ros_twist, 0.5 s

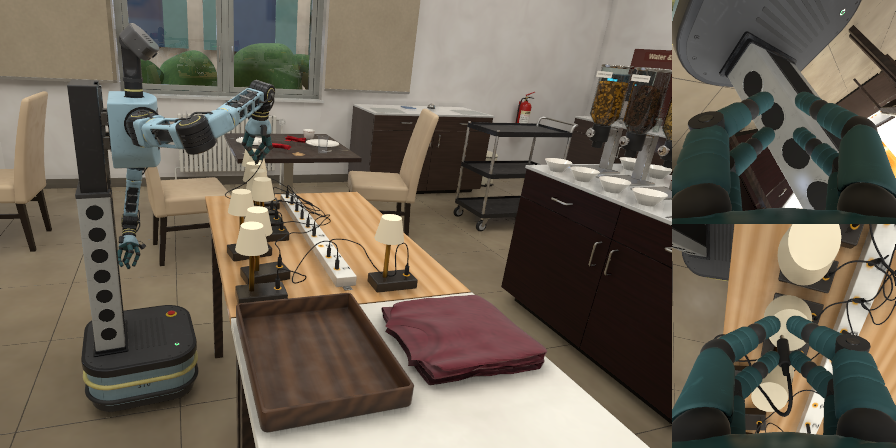R 426 -269 1073, -3 20 -98, 99 16 0, 4, tips 18 -10 131, 19 10 131, -19 12 132, -19 -12 132. L -26 224 473, -10 -77 -63, 66 -53 53, 17, tips 19 17 131, 19 -17 131, -19 -16 131, -19 17 131. Base. Camera 17 -1896 1465, 38 85 -36, 92 -39 7

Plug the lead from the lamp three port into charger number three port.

right_twist: {linear: {x: 0.117, y: -0.079, z: -0.077}, angular: {x: -0.24, y: -0.10, z: 0.62}}
right_gripper: {position: 0.004}
right_thumb: {thumb_x: 0.000, thumb_y: 0.000, thumb_z: 0.000}
right_index: {index_x: 0.000, index_y: 0.000, index_z: 0.000}
right_middle: {middle_x: 0.000, middle_y: -0.004, middle_z: -0.002}
right_ring: {ring_x: 0.000, ring_y: 0.002, ring_z: -0.001}
left_twist: {linear: {x: 0.000, y: 0.000, z: 0.000}, angular: {x: 0.00, y: 0.00, z: 0.00}}
left_gripper: {position: 0.018}
left_thumb: {thumb_x: 0.000, thumb_y: 0.000, thumb_z: 0.000}
left_index: {index_x: 0.000, index_y: 0.000, index_z: 0.000}
left_middle: {middle_x: 0.000, middle_y: 0.000, middle_z: 0.000}
left_ring: {ring_x: 0.000, ring_y: 0.000, ring_z: 0.000}
cmd_vel: {linear: {x: 0.000, y: 0.000}, angular: {z: 0.000}}
